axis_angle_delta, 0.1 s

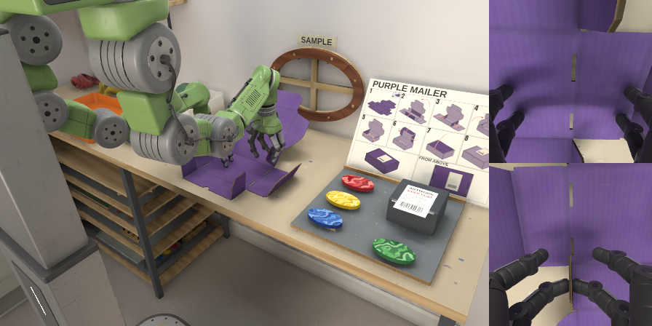R 564 -102 70, 1 0 -100, 2 100 0, 49, tips 19 -32 146, 18 33 147, -18 7 139, -18 -7 139. L 524 114 17, 16 1 -99, 1 100 1, 126, tips 19 68 145, 18 -73 144, -18 -65 147, -18 65 147. Base. Camera -288 -741 682, 65 56 -51, 63 -78 -7

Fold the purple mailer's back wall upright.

right position: -1.8 0.1 -1.0; rotation: -0.27 0.96 0.04 0.7; gripper: 4.9; thumb: 0.0 0.0 0.0; index: 0.0 0.0 0.0; middle: 0.0 -1.3 -0.7; ring: 0.0 1.3 -0.7
left position: -0.5 0.3 -2.2; rotation: -0.95 -0.16 -0.28 1.4; gripper: 11.1; thumb: 0.0 -0.2 0.1; index: 0.0 0.7 0.3; middle: 0.0 0.0 0.0; ring: 0.0 0.0 0.0
base: 0.0 0.0 0.0
